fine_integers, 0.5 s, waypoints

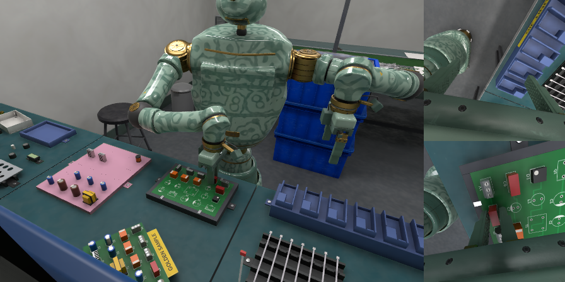R 448 -21 25, 0 0 -100, 97 -24 0, 18. L 405 311 170, -1 0 -100, 100 1 -1, 110. Base. Camera 1070 102 574, -82 -17 -54, -21 98 2
44799,-2136,2535,24723,19377,-37,1787,40492,31127,17045,-22120,-22234,117,11000,0,0,0

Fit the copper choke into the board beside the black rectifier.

44630,-3100,4895,25182,18782,-32,1787,40454,31105,17084,-22123,-22237,106,11000,24,7,-4
